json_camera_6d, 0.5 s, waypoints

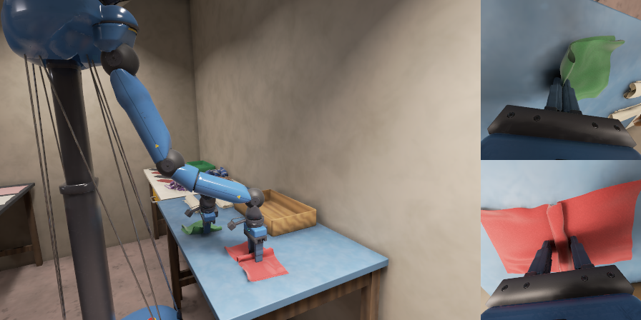R 57 358 1010, 3 98 17, -42 -14 90, 38. L -156 319 1235, -10 86 50, -36 -50 79, 6. Base. Camera 541, -4 -98 -17
{"right": {"position": [0.057, 0.358, 1.010], "rotation": [-0.907, 0.103, -0.408, -0.419, -0.142, 0.897], "gripper": 0.038}, "left": {"position": [-0.156, 0.319, 1.235], "rotation": [-0.927, 0.103, -0.361, -0.361, -0.503, 0.785], "gripper": 0.006}, "base": [0.000, 0.000, 0.000]}

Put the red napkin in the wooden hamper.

{"right": {"position": [0.057, 0.361, 1.010], "rotation": [-0.907, 0.102, -0.408, -0.419, -0.144, 0.896], "gripper": 0.030}, "left": {"position": [-0.155, 0.319, 1.234], "rotation": [-0.927, 0.100, -0.361, -0.361, -0.499, 0.788], "gripper": 0.005}, "base": [0.000, 0.000, 0.000]}
